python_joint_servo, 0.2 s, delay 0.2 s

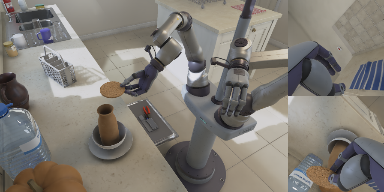R joints -39 35 70 127 -47 49, 611 61 261, 99 13 -1, -1 -1 -100, 1, tips 17 40 136, 23 57 138, 6 58 138, -12 53 134. L joints -34 -19 137 -91 82 104, 358 362 304, 39 42 -82, -56 -60 -57, 28, tips 17 -29 137, 24 -73 137, 6 -73 137, -14 -75 134. Camera 797 686 770, -31 -69 -65, -92 40 0
right.servo_j([-0.681, 0.611, 1.226, 2.219, -0.827, 0.857])
right.gripper.move(0.001)
right.move_thumb(0.017, 0.040, 0.136)
right.move_index(0.023, 0.057, 0.138)
right.move_middle(0.006, 0.058, 0.138)
right.move_ring(-0.012, 0.053, 0.134)
left.servo_j([-0.587, -0.326, 2.388, -1.581, 1.437, 1.820])
left.gripper.move(0.028)
left.move_thumb(0.017, -0.029, 0.137)
left.move_index(0.024, -0.073, 0.137)
left.move_middle(0.006, -0.073, 0.137)
left.move_ring(-0.014, -0.075, 0.134)

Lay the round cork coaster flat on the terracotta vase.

right.servo_j([-0.671, 0.742, 1.084, 2.252, -0.797, 0.793])
right.gripper.move(0.000)
right.move_thumb(0.018, 0.052, 0.132)
right.move_index(0.022, 0.049, 0.135)
right.move_middle(0.005, 0.055, 0.136)
right.move_ring(-0.012, 0.052, 0.133)
left.servo_j([-0.586, -0.327, 2.388, -1.581, 1.435, 1.820])
left.move_thumb(0.017, -0.029, 0.136)
left.move_index(0.024, -0.074, 0.137)
left.move_middle(0.005, -0.073, 0.137)
